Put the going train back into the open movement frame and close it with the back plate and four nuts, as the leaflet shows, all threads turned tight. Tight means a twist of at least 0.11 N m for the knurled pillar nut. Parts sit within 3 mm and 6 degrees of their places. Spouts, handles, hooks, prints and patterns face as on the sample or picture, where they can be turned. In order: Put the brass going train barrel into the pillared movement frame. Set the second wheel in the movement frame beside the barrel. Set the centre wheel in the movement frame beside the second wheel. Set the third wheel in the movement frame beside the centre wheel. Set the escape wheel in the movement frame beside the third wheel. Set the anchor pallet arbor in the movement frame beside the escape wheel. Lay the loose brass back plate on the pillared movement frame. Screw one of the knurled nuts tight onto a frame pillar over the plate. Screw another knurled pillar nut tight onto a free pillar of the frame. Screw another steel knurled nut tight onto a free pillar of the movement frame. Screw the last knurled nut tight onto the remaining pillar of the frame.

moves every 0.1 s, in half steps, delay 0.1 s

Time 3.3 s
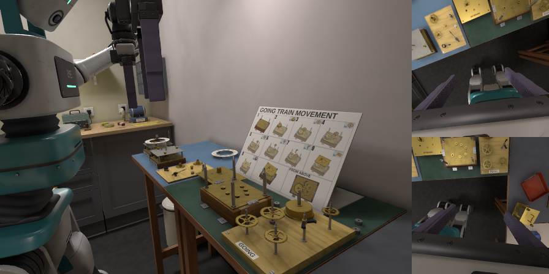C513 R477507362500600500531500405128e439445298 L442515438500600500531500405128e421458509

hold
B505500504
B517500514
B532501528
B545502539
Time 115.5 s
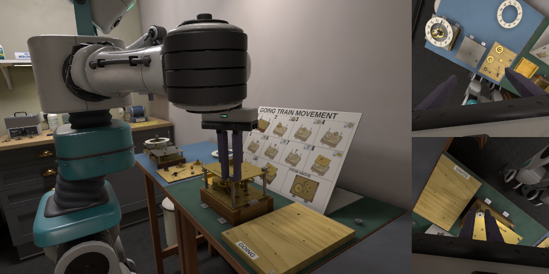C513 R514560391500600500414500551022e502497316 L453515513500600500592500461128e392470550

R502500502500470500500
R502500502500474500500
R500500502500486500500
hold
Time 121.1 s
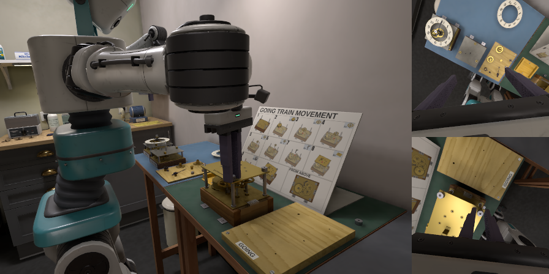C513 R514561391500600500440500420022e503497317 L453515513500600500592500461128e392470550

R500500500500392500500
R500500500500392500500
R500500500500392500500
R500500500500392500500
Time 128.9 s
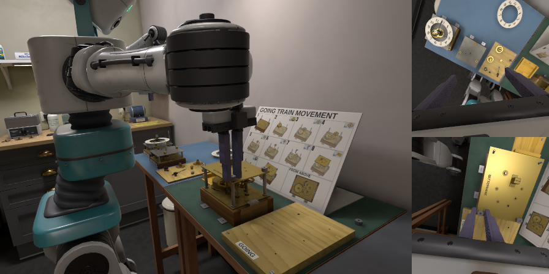C513 R514560391500600500578500563022e503497317 L453515513500600500592500461128e392470550

R500500500500392500500
R500500500500392498500
R500500500500392500500
R500500500500392500500
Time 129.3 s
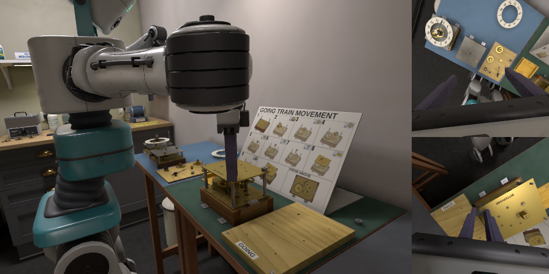C513 R514560391500600500506500600022e503498317 L453515513500600500592500461128e392470550

R500500500500392500500
R500500500500392500478e499494496
R500500500502392500500
R500500500500402500500
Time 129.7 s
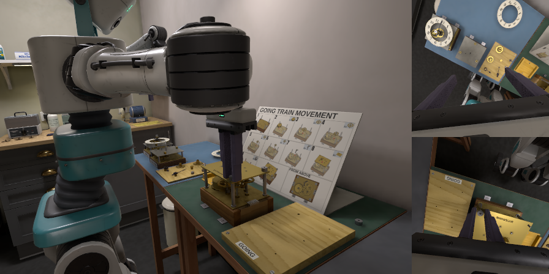C513 R514560391500600500430500572022e503497317 L453515513500600500592500461128e392470550

R500500500500446500500
R500500500500500500500
R500500500500552500500
R500500500500590500500
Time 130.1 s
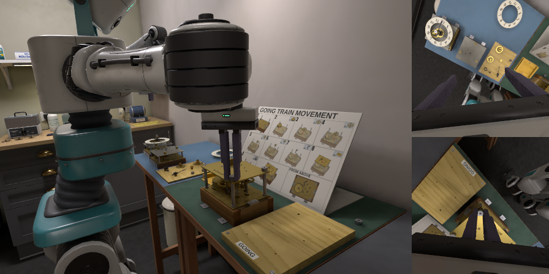C513 R514560391500600500408500539014e503497317 L453515513500600500592500461128e392470550

R500500500500604500500
R500500500500606500500
R500500500500606500500
R500500500500606500500e500496498
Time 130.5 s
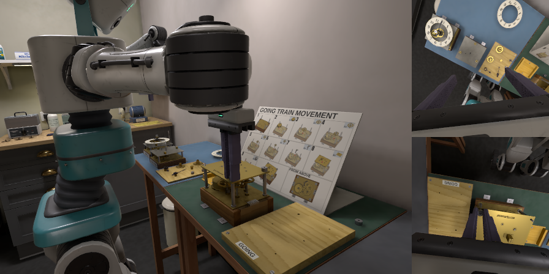C513 R514560391500600500458500591014e503498317 L453515513500600500592500461128e392470550

R500500500500608500500
R500500500500608500500
R500500500500606500500
R500500500500606500500
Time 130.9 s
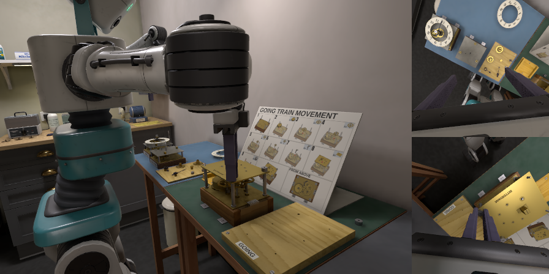C513 R514560391500600500538500593014e503497317 L453515513500600500592500461128e392470550

R500500500500606500500
R500500500500606500500
R500500500500606500500e499496496
R500500500500606500500
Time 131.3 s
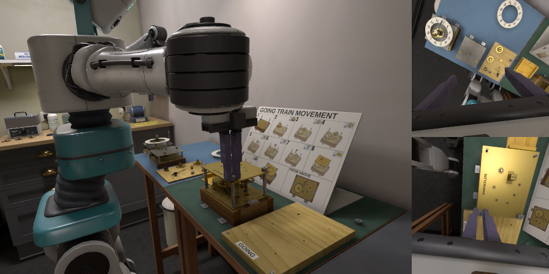C513 R514560391500600500593500536014e503498317 L453515513500600500592500461128e392470550

R500500500500608500500
R500500500500608500500
R500500500500606500500
R500500500500606500500
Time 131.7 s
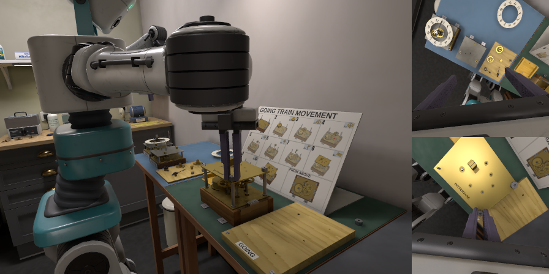C513 R514560391500600500590500456014e503498317 L453515513500600500592500461128e392470550

R500500500500606500500e500496498
R500500500500606500500
R500500500500608500500
R500500500500608500500
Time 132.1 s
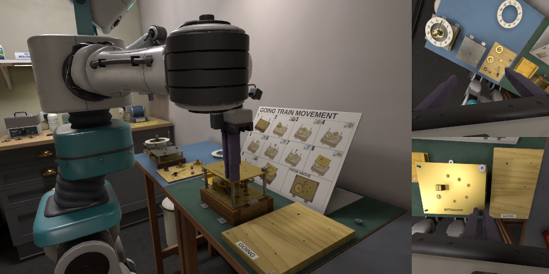C513 R514560391500600500530500405014e503497317 L453515513500600500592500461128e392470550

R500500500500606500500
R500500500500606500500
R500500500500606500500
R500500500500606500510e500496498
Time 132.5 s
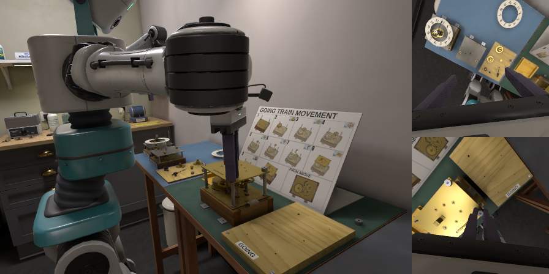C513 R514560391500600500451500413014e503498317 L453515513500600500592500461128e392470550

R500500500500606500509
R500500500500600500500
R500500500500562500500
hold
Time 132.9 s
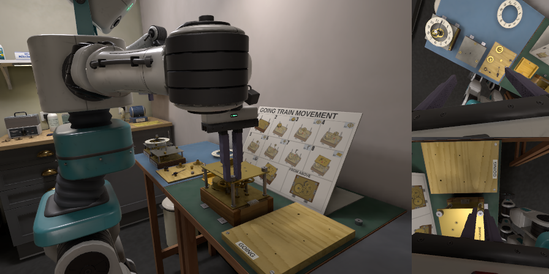C513 R514560391500600500403500474023e503498317 L453515513500600500592500461128e392470550

R500500500500502500500
hold
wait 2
R500500500500454500500
R500500500500408500500
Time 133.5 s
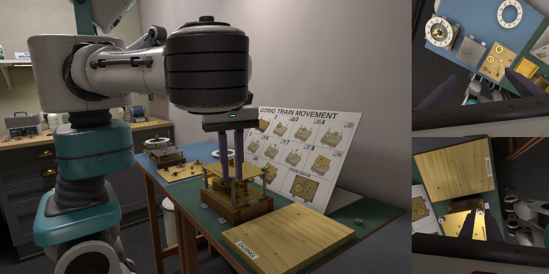C513 R514560391500600500401500483023e503498317 L453515513500600500592500461128e392470550

R500500500500394500500
R500500500500392500500
R500500500500392500500e502492502
R500500500500392500500
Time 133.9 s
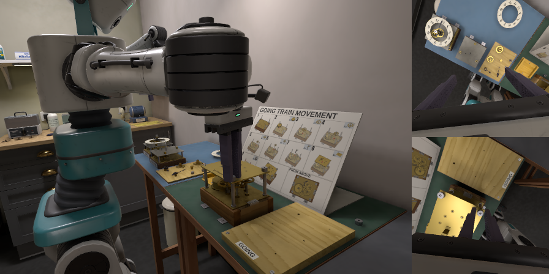C513 R514560391500600500449500414023e503497317 L453515513500600500592500461128e392470550

R500498500500392500500
R500500500500392500500
R500500500500392500500
R500500500500392500500
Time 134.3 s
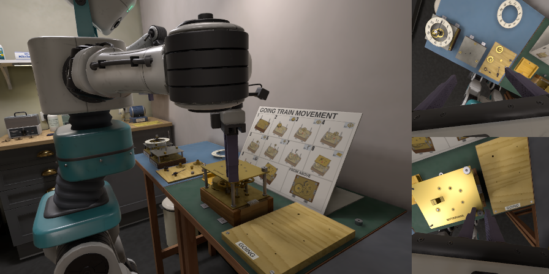C513 R514560391500600500518500402023e503497317 L453515513500600500592500461128e392470550

R500500500500392500500
R500500500500392500500
R500500500500392500500
R500500500500394500500
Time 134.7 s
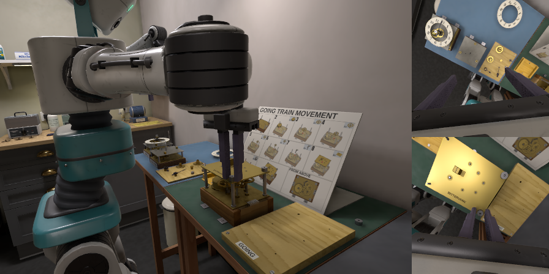C513 R514560391500600500585500447023e503498317 L453515513500600500592500461128e392470550

R500500500500394500500e503494504
R500500500500392498500
R500500500500392498500
R500500500500392500500
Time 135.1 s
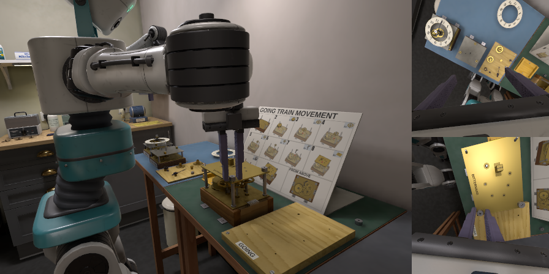C513 R514560391500600500596500526023e503497317 L453515513500600500592500461128e392470550

R500500500500392500500
R500500500500392500500
R500500500500392500500
R500500500500392500500
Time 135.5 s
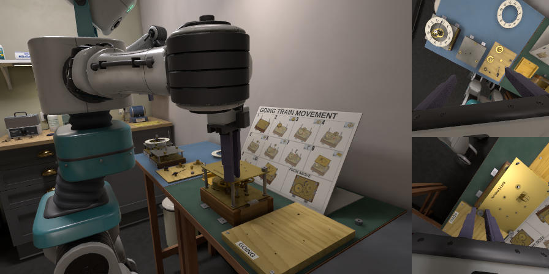C513 R514560391500600500546500589023e503498317 L453515513500600500592500461128e392470550

R500500500500392500500
R500500500500392500500e500492498
R500500500500392500500
R500500500500392500477
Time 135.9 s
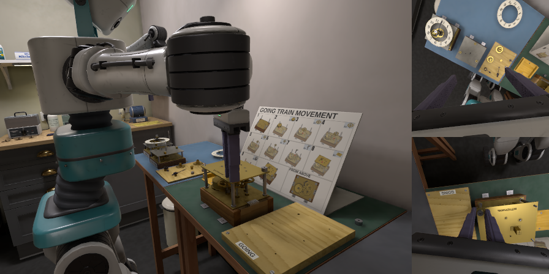C513 R514560391500600500465500594023e503497317 L453515513500600500592500461128e392470550

R500500500500392502500
R500500500500402502500
R500500500500446500500
R500500500500500500500
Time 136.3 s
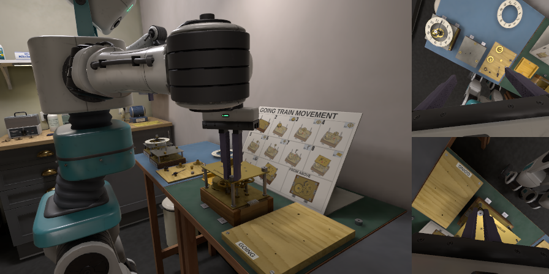C513 R514560391500600500409500541014e503497317 L453515513500600500592500461128e392470550

R500500500500552500500
R500500500500590500500
R500500500500604500500
R500500500500606500500
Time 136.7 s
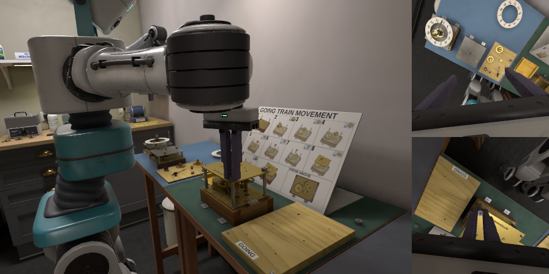C513 R514560391500600500426500567013e503497317 L453515513500600500592500461128e392470550

R500500500500606500500
R500500500500606500500
R500500500500608500500e500494500
R500500500500608500500
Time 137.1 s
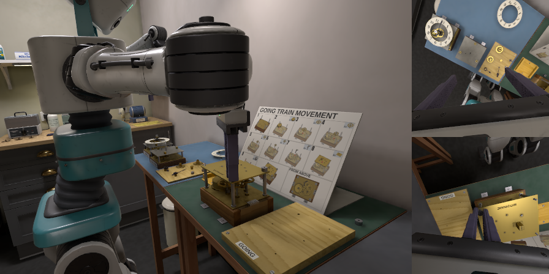C513 R514560391500600500497500600013e503498317 L453515513500600500592500461128e392470550

R500500500500606500500
R500500500498606500500
R500500500498606500500
R500500500500606500500
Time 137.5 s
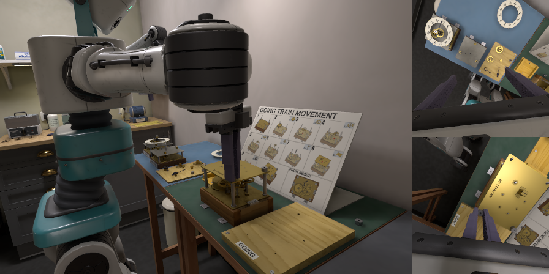C513 R514560391500600500571500570013e503497317 L453515513500600500592500461128e392470550

R500500500500606500500
R500500500500606500500
R500500500500608500500e500494500
R500500500500608500500
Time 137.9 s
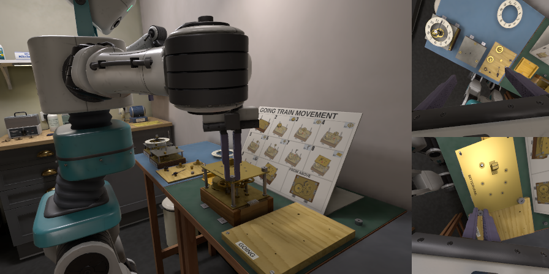C513 R514560391500600500600500496013e503498317 L453515513500600500592500461128e392470550

R500500500500606500500
R500500500500606500500
R500500500500606500500
R500500500500606500500
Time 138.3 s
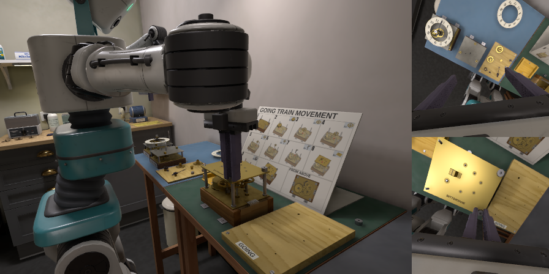C513 R514560391500600500565500424013e503497317 L453515513500600500592500461128e392470550

R500500500500608500500
R500500500500608500500
R500500500500606502500
R500500500500606502500e500496498
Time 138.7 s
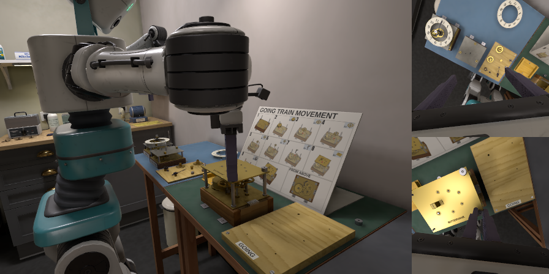C513 R514560391500600500489500401013e503498317 L453515513500600500592500461128e392470550

R500500500500606500500
R500500500500606500510
R500500500500606500509
R500500500500600500500
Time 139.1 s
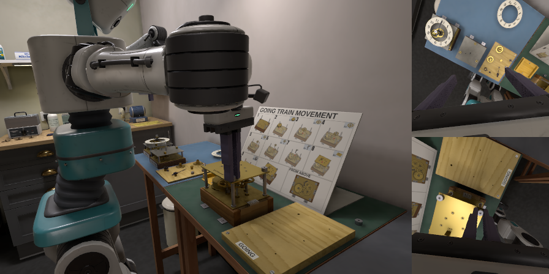C513 R514560391500600500420500439013e503498317 L453515513500600500592500461128e392470550

R500500500500562500500
hold
R500500500500502500500
hold
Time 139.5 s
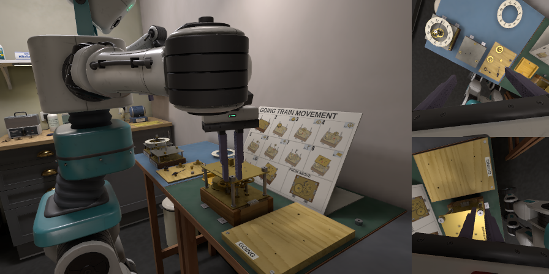C513 R514560391500600500401500483022e503498317 L453515513500600500592500461128e392470550

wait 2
R500500500500454500500
R500500500500408500500
R500500500500394500500e503492504
R500500500500392500500
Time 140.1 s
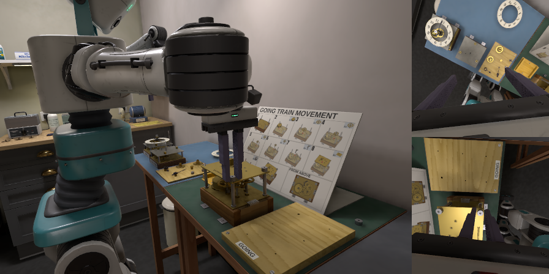C513 R514560391500600500413500451022e503498317 L453515513500600500592500461128e392470550

R500500500500392500500
R500500498500392500500
R500500500500392500500
R500500500500392500500
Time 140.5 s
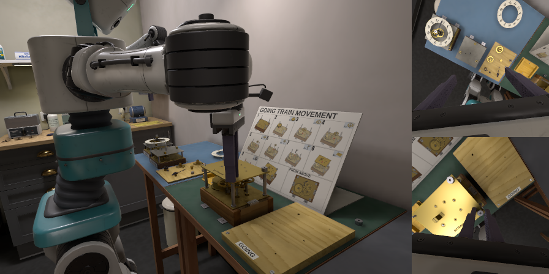C513 R514560391500600500477500403022e503497317 L453515513500600500592500461128e392470550

R500500500500392500500
R500500500500392500500
R500500500500392500500
R500500500500392500500
